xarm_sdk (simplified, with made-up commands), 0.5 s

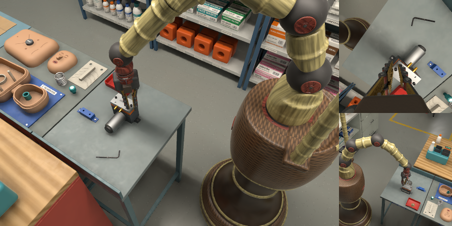R 621 141 115, 0 0 -100, 84 55 0, 16. Base. Camera 198 716 1017, 23 -54 -81, -92 -39 -1
arm.set_servo_cartesian([620.8, 141.1, 114.5, 179.9, 0.2, 123.3])
arm.set_gripper_position(103)
base.move(0.0, 0.0, 0.0)

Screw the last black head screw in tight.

arm.set_servo_cartesian([619.7, 139.3, 114.2, 180.0, 0.2, 147.1])
arm.set_gripper_position(45)
base.move(-0.1, 0.0, 0.0)
